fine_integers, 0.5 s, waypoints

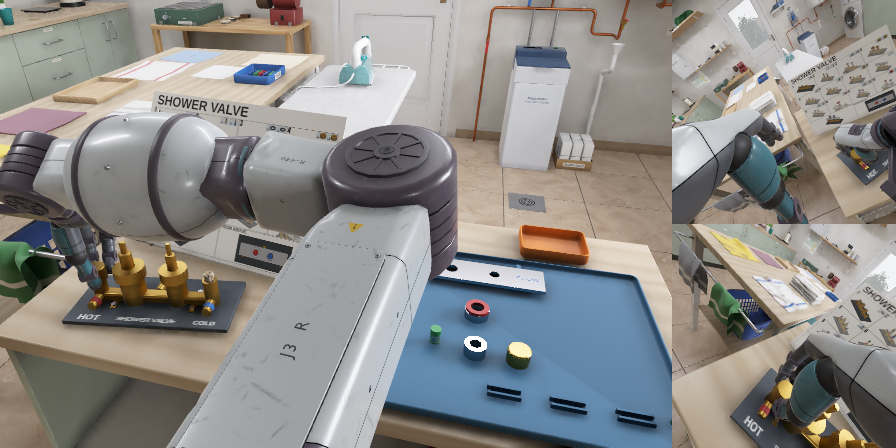R 728 190 67, 0 -2 -100, 94 35 -1, 21, tips 21 35 153, 34 78 155, 8 75 154. L 673 348 315, 0 0 -100, -100 0 0, 119, tips 21 14 152, 30 -130 154, 6 -130 154. Camera 165 -341 547, 84 19 -51, 22 -98 -1
72765,18995,6663,17848,25703,-242,2096,2129,3475,15305,3418,7757,15512,823,7464,15390,67346,34798,31489,-22213,22213,-18,11900,2148,1368,15189,2992,-12964,15358,582,-13014,15448

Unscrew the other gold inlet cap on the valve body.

72770,19113,6684,8936,30105,-93,595,2415,6355,14303,3161,6058,14911,786,6266,14864,67332,34869,31442,-22217,22214,-7,11900,2148,1368,15189,2992,-12964,15358,582,-13014,15448
